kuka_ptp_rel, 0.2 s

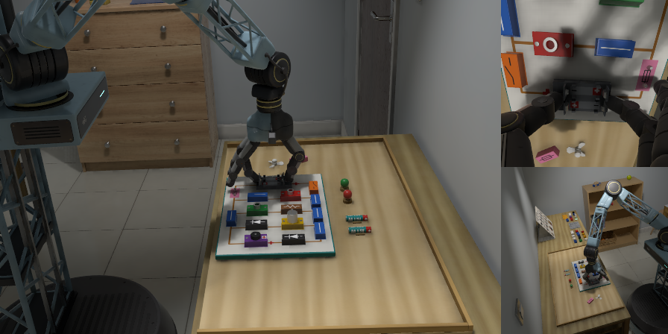R joints 48 54 53 118 -65 46 -130, 623 -68 53, 0 0 -100, -100 5 0, 62, tips 0 -44 175, 30 104 172, 0 41 176, -30 104 172. Torso joints 488. Base. Camera 578 -1379 708, -1 90 -43, 100 -2 -6

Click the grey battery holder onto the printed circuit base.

PTP_REL {A1 0.95, A2 -0.69, A3 1.37, A4 0.39, A5 0.68, A6 0.84, A7 -0.36}
GRIP(66.5)
SET_thumb({thumb_x 0.0, thumb_y -7.0, thumb_z 0.1})
SET_index({index_x 0.0, index_y 13.1, index_z -9.2})
SET_middle({middle_x 0.0, middle_y 8.4, middle_z 0.5})
SET_ring({ring_x 0.0, ring_y 10.3, ring_z -7.6})
